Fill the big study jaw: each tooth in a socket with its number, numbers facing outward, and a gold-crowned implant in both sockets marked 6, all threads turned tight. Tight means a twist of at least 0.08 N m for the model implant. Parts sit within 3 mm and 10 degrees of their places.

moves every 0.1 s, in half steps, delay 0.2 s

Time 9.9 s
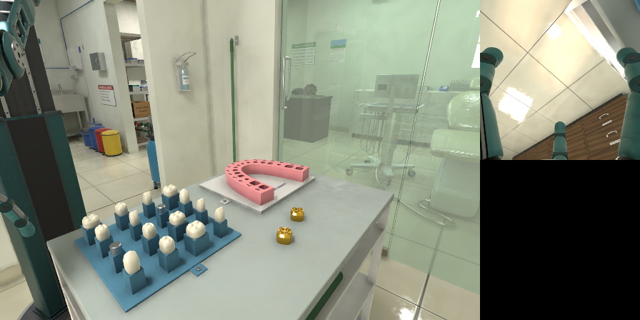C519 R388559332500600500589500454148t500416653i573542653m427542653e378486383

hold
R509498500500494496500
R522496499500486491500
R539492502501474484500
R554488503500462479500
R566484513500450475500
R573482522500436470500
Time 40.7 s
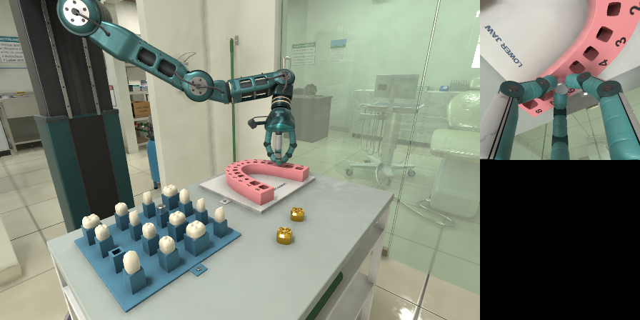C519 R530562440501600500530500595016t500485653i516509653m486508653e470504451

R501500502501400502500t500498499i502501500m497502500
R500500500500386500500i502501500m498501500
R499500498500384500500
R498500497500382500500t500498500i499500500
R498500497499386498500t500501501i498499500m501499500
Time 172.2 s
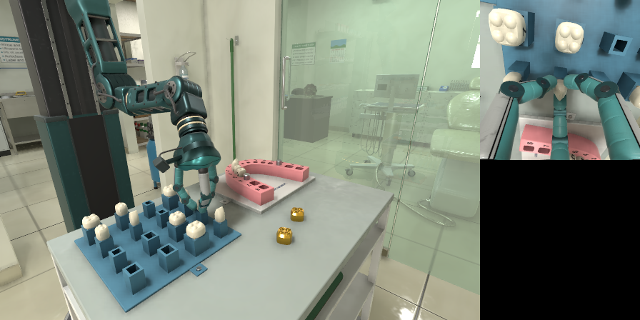C519 R476565374500600500457500590012t500487652i512507653m486508652e415507430

R500448500
R501434504t500508495i488493493m511494494
R506424518
R513422536500498500500t500510495i486492492m513493493
R523446568501494502500t500512494i484491490m515492491
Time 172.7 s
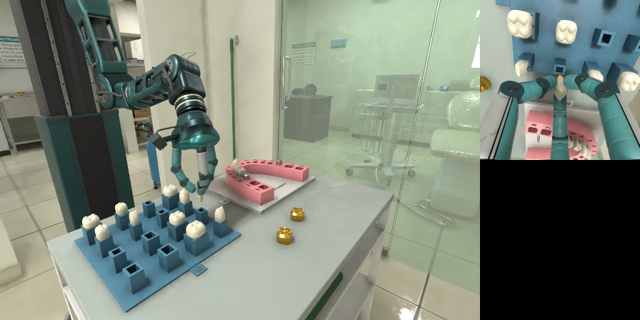C519 R477548377500600499457501590013t500487652i512507653m486508652e416507429

R531476598501494502500m516491491
R534492611501494502500
R536498614502494499500i484491490
R537500611502494499500
R537502611501494502500
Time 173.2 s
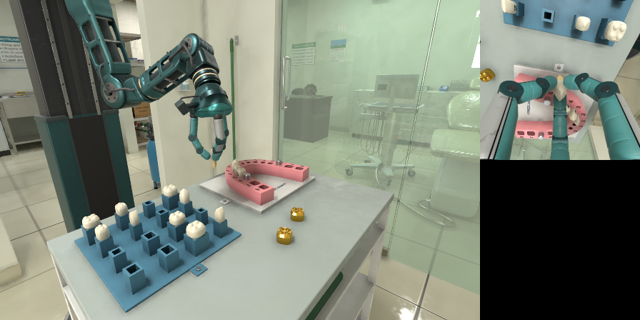C519 R486543404501600499452501588012t500487652i512507652m486508652e417508436

R537500611501492502500
R535502610503492500500
R534506601502494499500
R529514592502496499500
R519528566501496502500
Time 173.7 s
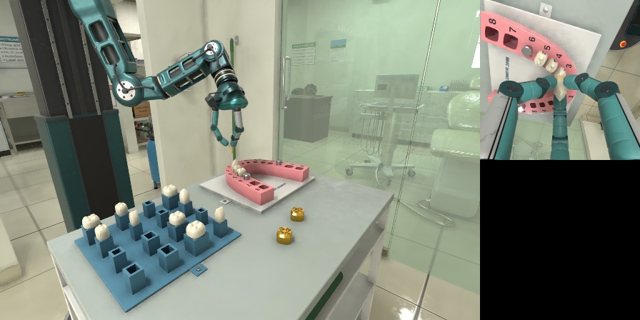C519 R494543431500600499447501585012t500487652i512507652m486508652e422506444

R514540540
R506540518502498499500
R501534504
R500528500
R500520500
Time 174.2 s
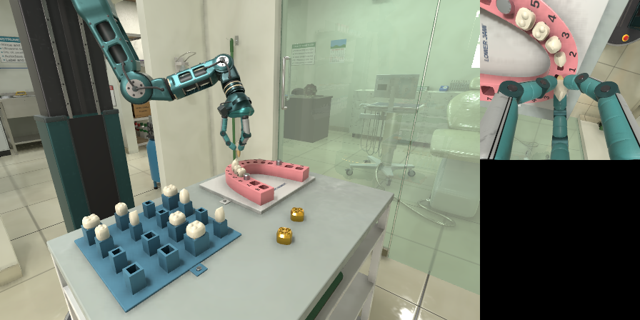C519 R497552441500600500445500583012t500487652i512507652m486508652e423506447

R500510500
hold
hold
R499500498
hold
R499500498
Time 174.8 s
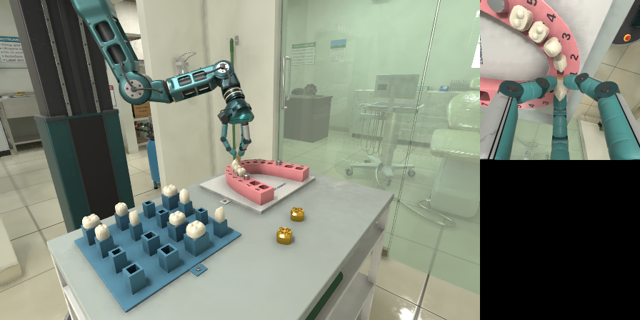C519 R498555441500600500445500583012t500487652i512507652m486508652e423506447

hold
hold
R499500498
R498502497501502502500
R499506496
R500510497501500502500
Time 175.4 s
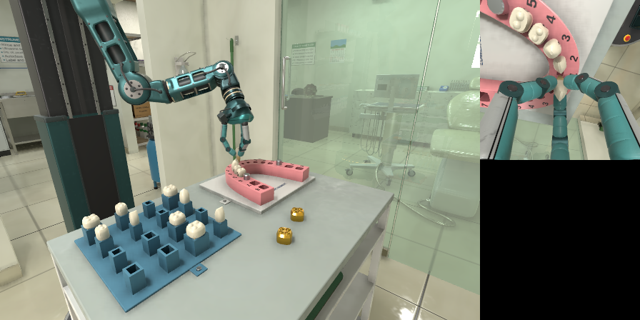C519 R497556441500600500445499584012t500487652i512507652m486508652e423506446

R500512500
R500510500
R500510500
R499512498
R500512500
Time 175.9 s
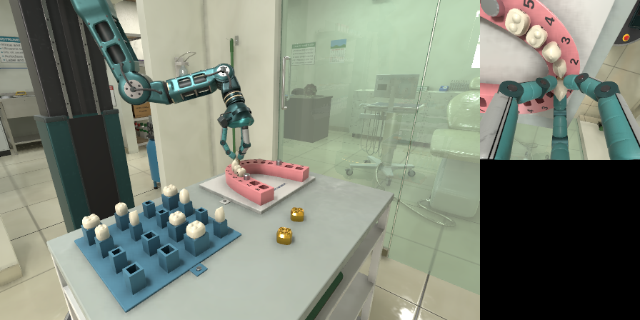C519 R497559441499600501445499584012t500487652i512507652m486508652e423506446

R500510500
R500510500t500509496i486492492m513493493
R500512500t500507497i488493493m511494494
R500512500
R499510498
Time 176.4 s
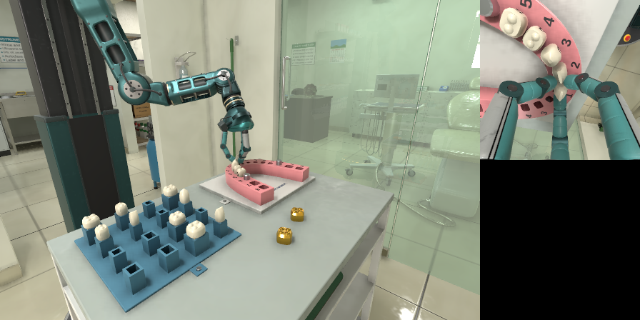C519 R497562441499600501445499584013t500486652i512507652m486508652e423506446

R499510498
hold
Rt500508496m512493493
Rt500510495i486492491m514492492
Rt500508497i488493493m511494494
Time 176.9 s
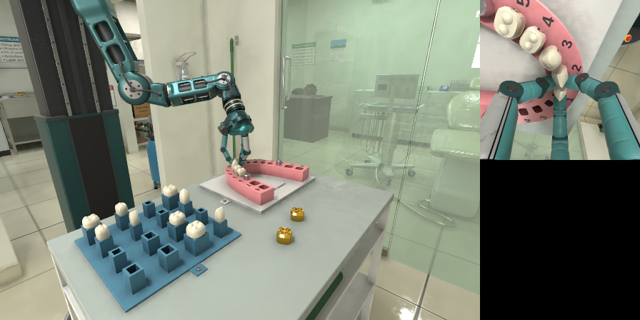C519 R497563441499600501445499584013t500486652i512507652m486508652e423506446

Rt500506498i491495495m508495496
Rt500502499i497498499m503498499
Rt500499500i501500500m499500500
R499498498t500499500
Rt500498500i501501500m499501500
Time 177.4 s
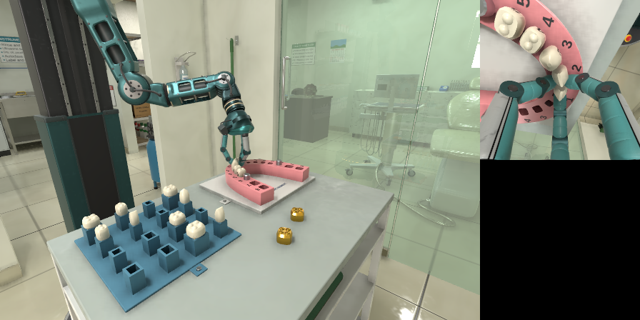C519 R497563441499600501445499584015t500486652i513508653m485509652e422506446

R500498500t500498500i502501500m498501500
Rt500497499i503502499m498501499
hold
Rt500498500i502501500
Rm500500501
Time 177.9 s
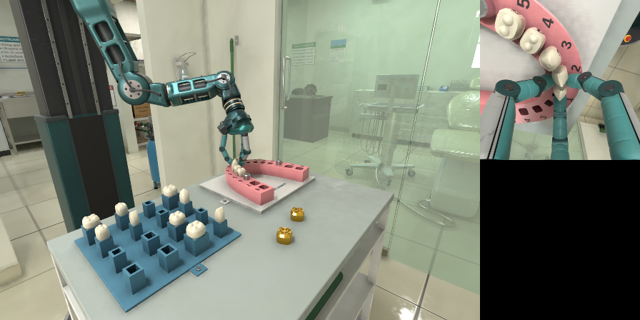C519 R497563441499600501445499584021t500482652i516509652m483510652e422506446

Rt500499501
R501500502t500499500
Rt500499500
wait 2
R500484500
R500468500t500497500i503501500m497501500
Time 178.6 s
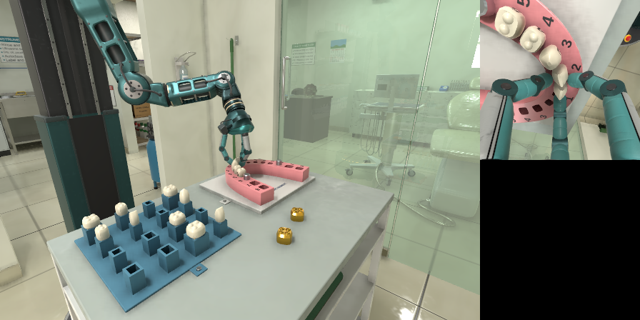C519 R497563441499600501445499584023t500480652i517510652m483510653e423506446

R499450498t500496500i503502500m496502500
R495440491
R476444463498504501500
R454458435497506502500
R440478415496506501500
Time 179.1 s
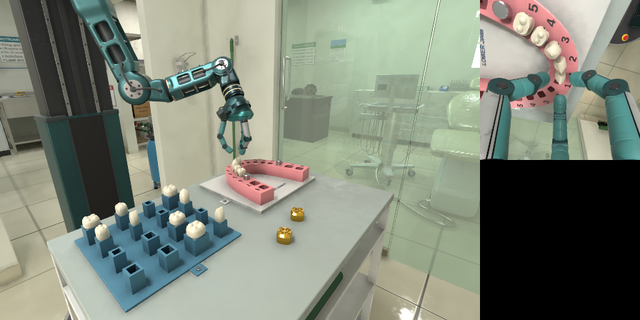C519 R494549435499600500447500585031t500476652i520512652m479512653e422506445

R434492407496506501500
R432500404496506501500
R433500402494506502500
R435500404494506502500
R435500404493506501500
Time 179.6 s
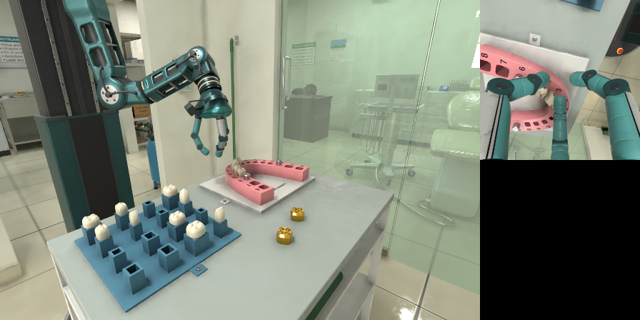C519 R478547412499600497451502587031t500476652i520512652m479512653e408509441

R435502404493506501500
R433502405494506502500
R432500404496508501500
R435500404494508499500
R436502405493506501500
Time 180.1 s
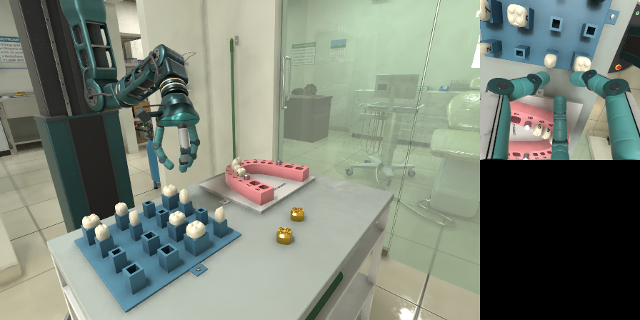C519 R458547383498600493457506590031t500476652i520512652m479512653e401510440

R438508411493506501500
R449524426
R464542444496504501500
R481550472
R495550494
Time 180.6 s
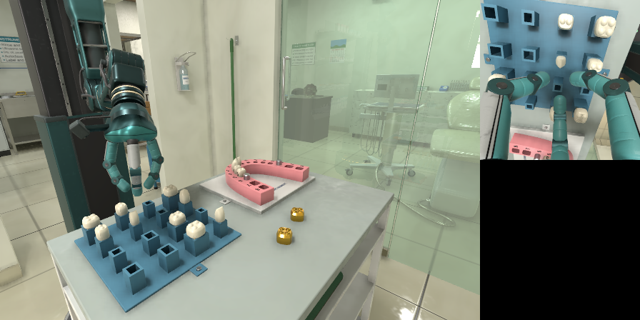C519 R445552364498599489461509592031t500476652i520512652m479512653e401510438

R501544502
R501536502
R501528502
R500522500
R500512500
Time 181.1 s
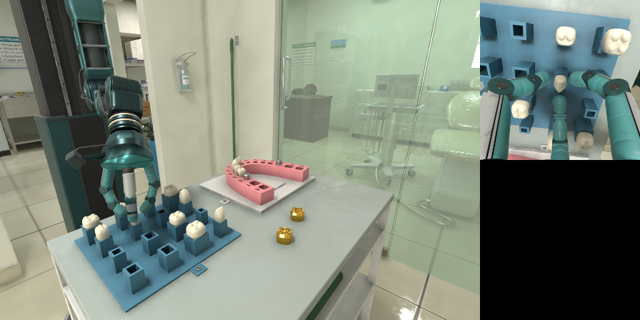C519 R444563363497599489462509592031t500476652i520512652m479512653e400510439

hold
hold
Rt500503500i498499500m503498500
Rt500505500i496498500m505497500
Rt500505500i496498500
Rt500505500i496497500m505497500
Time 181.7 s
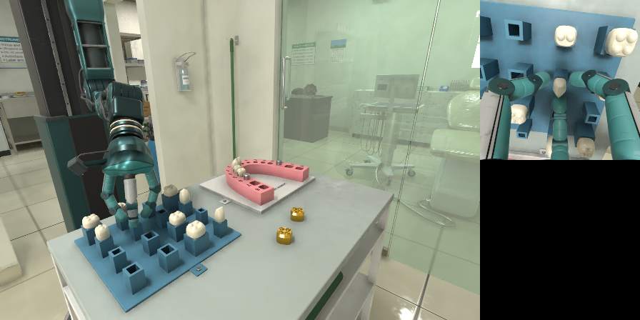C519 R444565363497599488462510592026t500479652i519511652m481511653e400510439

Rt500505500i496497500m505497500
Rt500505500i496497500m505497500
Rt500505500i495497500m505497500
Rt500503498i495497497m505497497
Rt500507495i489494493m511494493
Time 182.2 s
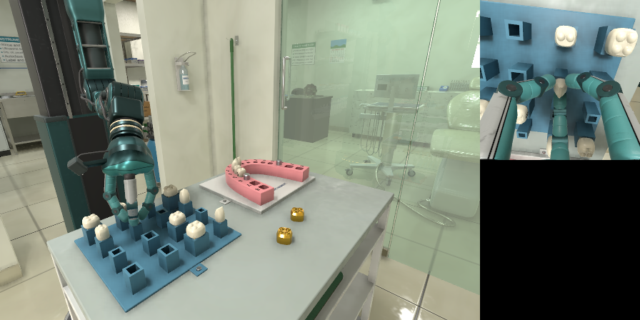C519 R444565363497599488462510592015t500485653i514508653m487508654e400510439

Rt500512493i484491490m516491489
R500498500t500512494m516491490
R500486500i484491491
R500470500
R502454499
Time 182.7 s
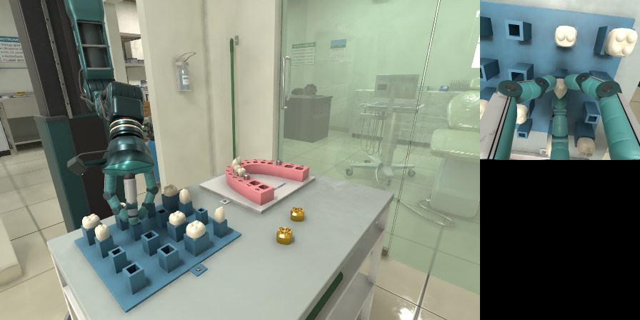C519 R444563363497599488462510592012t500486651i513508652m488507652e400510439

R503440500
R507426509
R516422523
R535442551501502502500
R553470578501504502500
